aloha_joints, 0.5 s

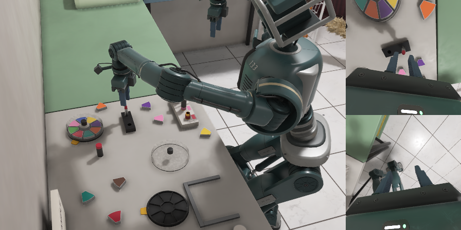R joints 139 83 -110 124 -68 111 -125, 305 -358 173, -1 0 -100, -20 -98 0, 60. L joints 112 18 -115 67 -64 82 -137, 564 116 95, 0 0 -100, 0 -100 0, 27. Torso joints 255. Base. Camera 129 1138 938, 18 -74 -64, -97 -24 0
[1.946, 0.312, -2.004, 1.170, -1.118, 1.440, -2.391, 0.25, 2.432, 1.451, -1.921, 2.157, -1.192, 1.939, -2.181, 0.55, 0.255, 0.000, 0.000, 0.000]

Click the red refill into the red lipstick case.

[1.934, 0.315, -2.008, 1.180, -1.130, 1.422, -2.385, 0.25, 2.431, 1.451, -1.921, 2.156, -1.192, 1.939, -2.181, 0.55, 0.255, 0.000, 0.000, 0.000]
